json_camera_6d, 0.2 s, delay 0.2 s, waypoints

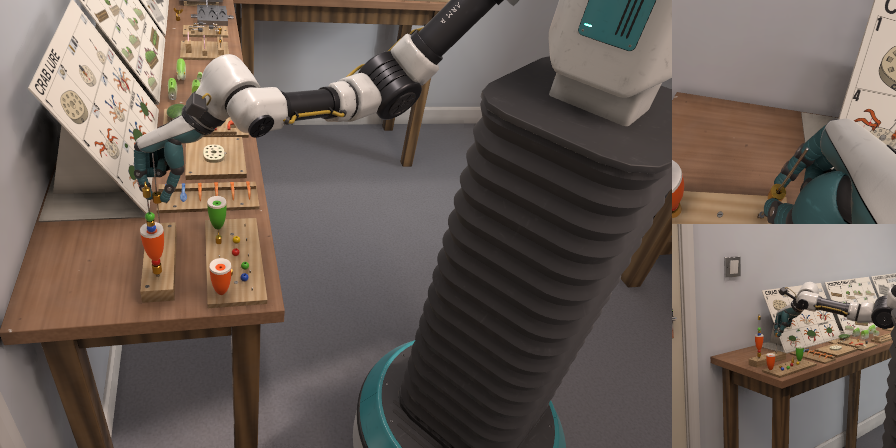R -299 -52 941, -14 94 32, -98 -17 6, 3, tips 16 34 124, 16 60 125, 7 44 68, -10 42 60, -22 40 54. Base. Camera 691, 10 -78 -62
{"arm": {"position": [-0.299, -0.052, 0.941], "rotation": [-0.108, 0.304, -0.947, -0.984, -0.171, 0.057], "gripper": 0.003, "thumb": [0.016, 0.034, 0.124], "index": [0.016, 0.060, 0.125], "middle": [0.007, 0.044, 0.068], "ring": [-0.010, 0.042, 0.060], "little": [-0.022, 0.040, 0.054]}, "base": [0.000, 0.000, 0.000]}

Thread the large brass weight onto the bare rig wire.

{"arm": {"position": [-0.304, -0.008, 0.975], "rotation": [-0.115, 0.304, -0.946, -0.982, -0.178, 0.062], "gripper": 0.000, "thumb": [0.017, 0.040, 0.123], "index": [0.016, 0.052, 0.124], "middle": [0.006, 0.044, 0.066], "ring": [-0.010, 0.042, 0.059], "little": [-0.021, 0.041, 0.054]}, "base": [0.000, 0.000, 0.000]}
